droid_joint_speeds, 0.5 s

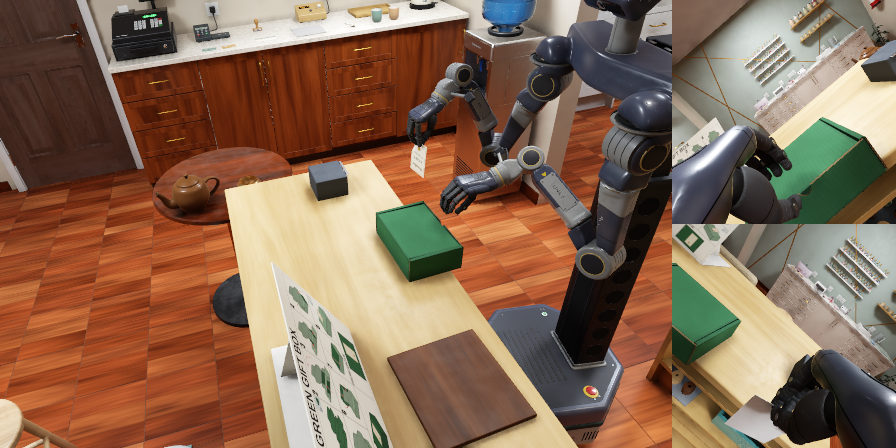R joints 45 30 -18 121 -138 106 163, 442 -270 182, 16 6 -99, 93 34 17, 0, tips 15 38 124, 21 48 125, 4 50 124, -12 47 122, -27 49 110. L joints 10 5 -65 121 -47 -82 47, 416 16 121, 46 1 -89, -89 -2 -46, 30, tips 15 -24 124, 21 -69 126, 4 -69 125, -12 -70 122, -27 -72 109. Torso joints 611. Base. Camera 789 1099 914, -3 -80 -60, -99 10 -7

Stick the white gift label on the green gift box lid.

[0.00, 0.00, 0.00, 0.00, 0.00, 0.00, 0.00, 1.00, 0.000, 0.000, 0.000, 0.000, 0.000, 0.000, 0.000, 0.000, 0.000, 0.000, 0.000, 0.000, 0.000, 0.000, 0.000, -0.11, -0.32, -0.09, -0.67, -0.99, 0.17, 0.98, 0.68, 0.000, 0.000, 0.000, 0.000, 0.000, 0.000, 0.000, 0.000, 0.000, 0.000, 0.000, 0.000, 0.000, 0.000, 0.000, 0.000, 0.000, 0.000, 0.000]
